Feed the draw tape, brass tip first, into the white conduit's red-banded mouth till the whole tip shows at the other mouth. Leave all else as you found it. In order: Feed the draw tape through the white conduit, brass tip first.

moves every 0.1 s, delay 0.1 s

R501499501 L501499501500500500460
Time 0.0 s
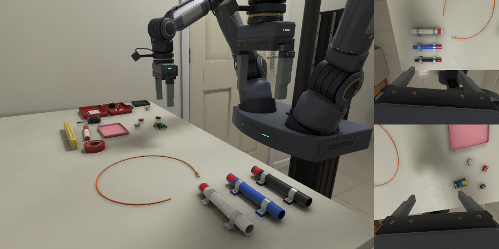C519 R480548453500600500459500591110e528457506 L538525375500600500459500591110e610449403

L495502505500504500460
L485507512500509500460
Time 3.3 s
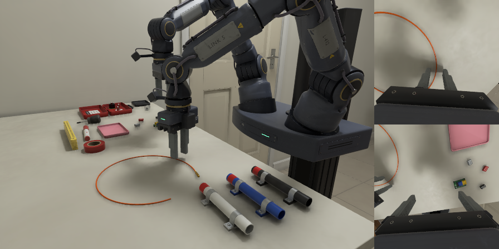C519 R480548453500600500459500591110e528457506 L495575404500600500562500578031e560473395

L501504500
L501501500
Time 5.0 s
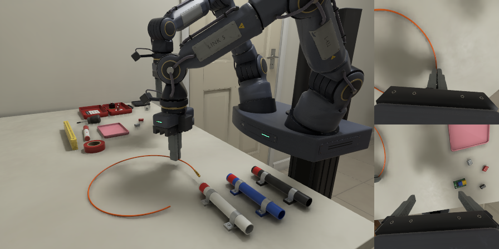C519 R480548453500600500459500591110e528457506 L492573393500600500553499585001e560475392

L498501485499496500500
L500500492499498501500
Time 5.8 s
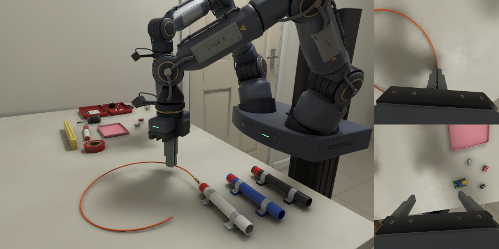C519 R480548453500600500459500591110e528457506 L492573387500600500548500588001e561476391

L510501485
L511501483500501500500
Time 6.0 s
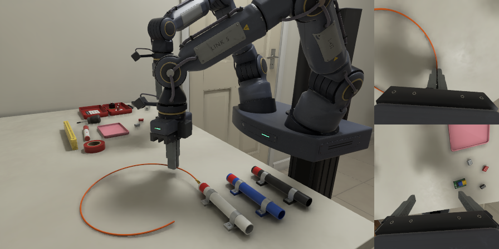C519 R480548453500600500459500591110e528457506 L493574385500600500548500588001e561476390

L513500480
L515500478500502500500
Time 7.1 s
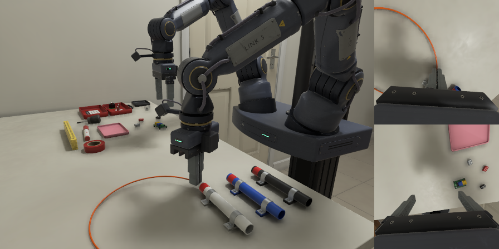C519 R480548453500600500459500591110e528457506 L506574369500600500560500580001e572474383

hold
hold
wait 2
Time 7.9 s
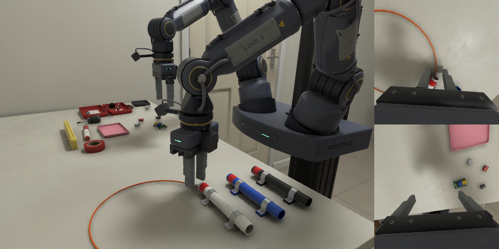C519 R480548453500600500459500591110e528457506 L506574369500600500560500580030e572475383

L492499507500490500500
L487499510499485500500
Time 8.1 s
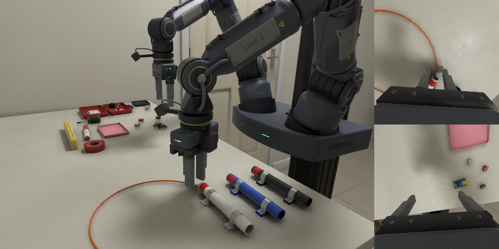C519 R480548453500600500459500591110e528457506 L505574370500600501557500582030e571475383

L485499510499484500500
L485499508500484500500
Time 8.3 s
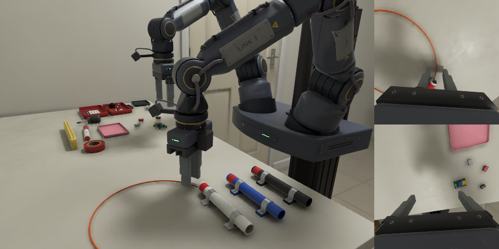C519 R480548453500600500459500591110e528457506 L502574372500600500546500589030e568475385

L485500508500483500500
L484501507500483500500e486509504
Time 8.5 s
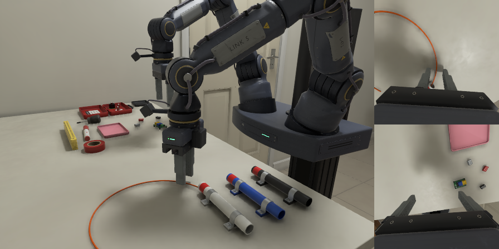C519 R480548453500600500459500591110e528457506 L499574373500600500538500593030e566476386

L484501506500483500500
L483501505500483500500
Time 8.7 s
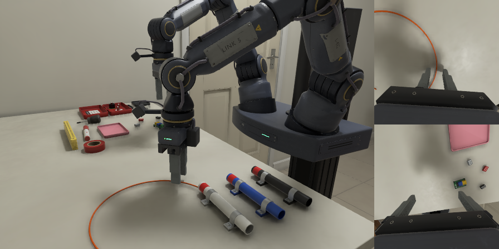C519 R480548453500600500459500591110e528456506 L495575374500600500522500598030e562478387

L482502504500484500500
L482503503500484501500
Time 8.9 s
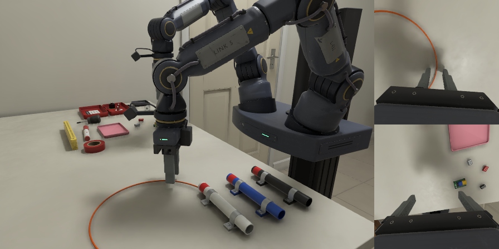C519 R480548453500600500459500591110e528456506 L492575375500600500512500599030e560479388

L483504502500484500500
L484504501500484500500
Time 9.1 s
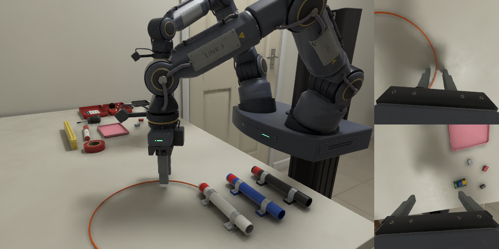C519 R480548453500600500459500591110e528456506 L488576375500600500500500600030e557482390

L484505499499484500500
L489504499499488501500
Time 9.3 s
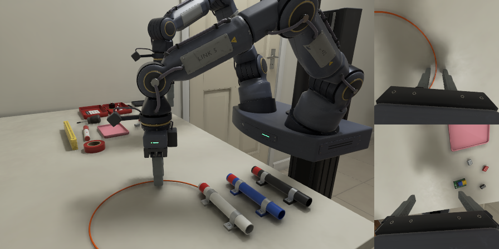C519 R480548453500600500459500591110e528456506 L484577375500600500488500599030e553485391

L495502500500495501500
hold
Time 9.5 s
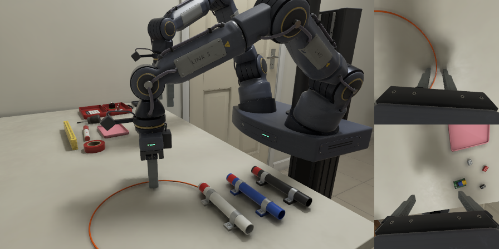C519 R480548453500600500459500591110e528456506 L481578375500600500478500598030e551487392

L500500500
hold
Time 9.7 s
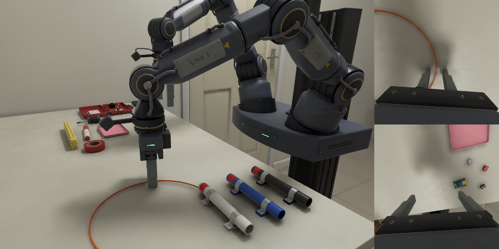C519 R480548453500600500459500591110e528456506 L481578375500600500477500597030e551487392

L500500500500500500470
hold
hold
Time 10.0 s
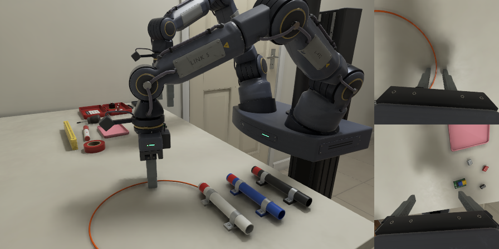C519 R480548453500600500459500591110e528456506 L481578375500600500477500597030e550488392

hold
L501500501
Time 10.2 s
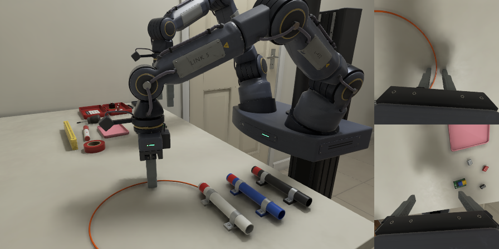C519 R480548453500600500459500591110e528456506 L481578375500600500477500597013e550488392

hold
hold
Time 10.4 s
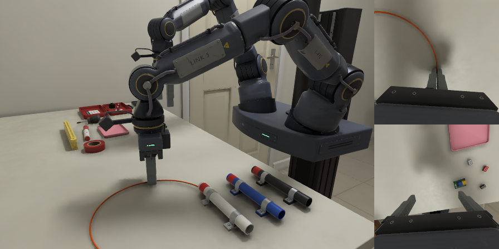C519 R480548453500600500459500591110e528456506 L481578375500600500477500597002e551487392

hold
L505499502500504500500
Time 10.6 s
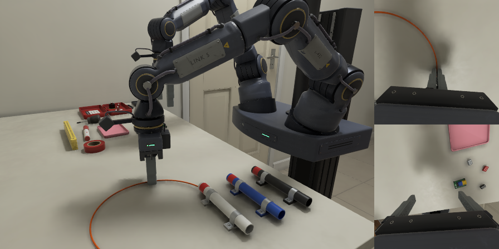C519 R480548453500600500459500591110e528456506 L481578375500600500477500597002e551487392

L512497503500511500500
L517496502500515500500
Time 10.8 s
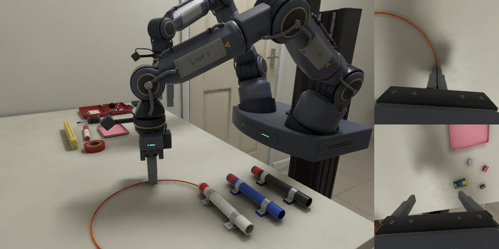C519 R480548453500600500459500591110e528456506 L483578375500600500485500599002e552485392

L519495501500516500500
L519495499500517500500
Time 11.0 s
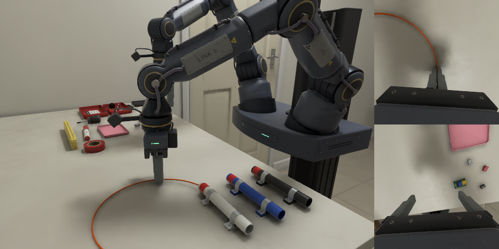C519 R480548453500600500459500591110e528456506 L486577376500600500494500600002e554484391

L518496498500517500500
L518496498500516500500
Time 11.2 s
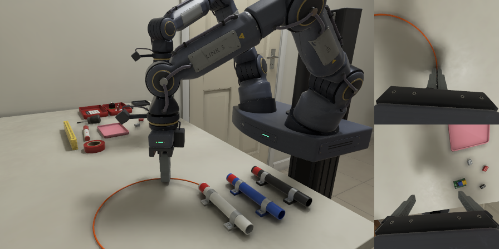C519 R480548453500600500459500591110e528456506 L490576375500600500507500600002e557481390

L519496497500516500500
L519497496500517500500
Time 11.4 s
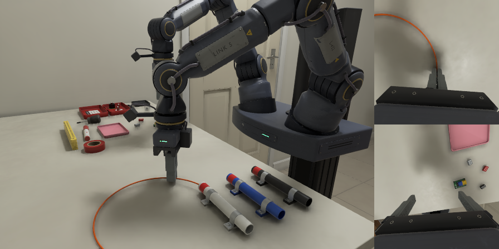C519 R480548453500600500459500591110e528456506 L493576375500600500519500598002e560479388

L518497494500517500500
L517498493500517499500
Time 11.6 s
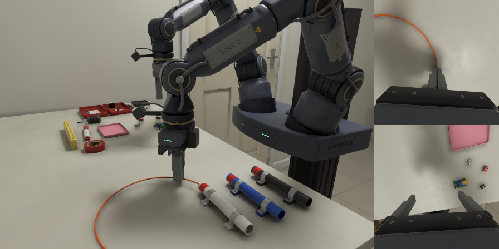C519 R480548453500600500459500591110e528456506 L497575374500600500532500595002e564477387

L516498493500516499500
L516498492500516500500
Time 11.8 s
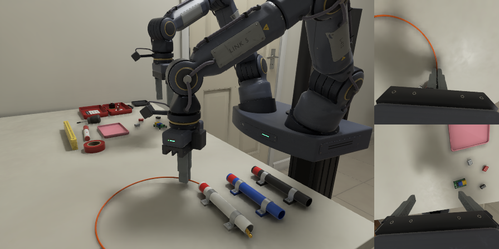C519 R480548453500600500459500591110e528456506 L502575372500600500546500589002e568476384

L515498491500515500500
L511499494500511500500
